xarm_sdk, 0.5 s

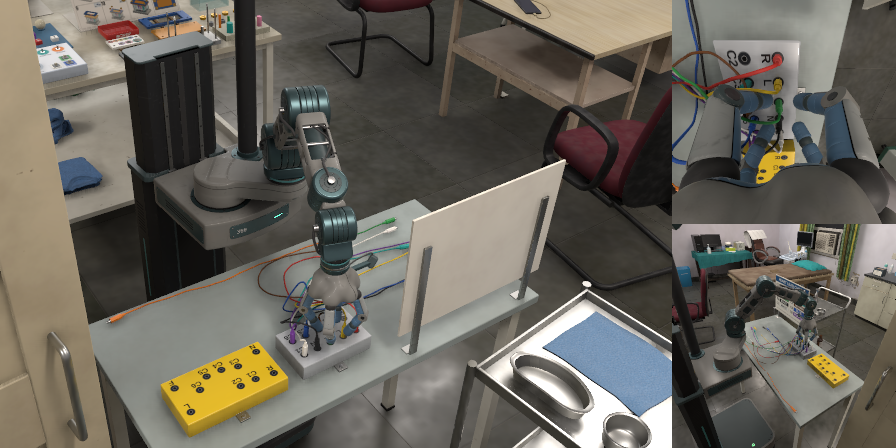R 595 -65 92, 5 -1 -100, 65 -76 4, 44, tips 0 -33 157, 30 0 158, 0 30 158, -32 0 157. Base. Camera 1520 -892 1289, -60 53 -60, 63 77 5
arm.set_servo_cartesian([594.9, -64.6, 92.1, 177.8, -2.1, 40.8])
arm.set_gripper_position(234)
arm.move_thumb(0.0, -33.1, 157.3)
arm.move_index(29.9, 0.0, 157.8)
arm.move_middle(0.0, 30.1, 157.7)
arm.move_ring(-32.3, 0.0, 157.4)
base.move(0.0, 0.0, 0.0)

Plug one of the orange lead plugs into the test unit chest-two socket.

arm.set_servo_cartesian([585.5, -70.6, 162.9, 167.7, -11.0, 40.1])
arm.set_gripper_position(171)
arm.move_thumb(0.0, -26.0, 157.3)
arm.move_index(24.6, 0.0, 157.7)
arm.move_middle(0.0, 24.5, 157.7)
arm.move_ring(-25.5, 0.0, 157.7)
base.move(-0.1, 0.0, 0.0)
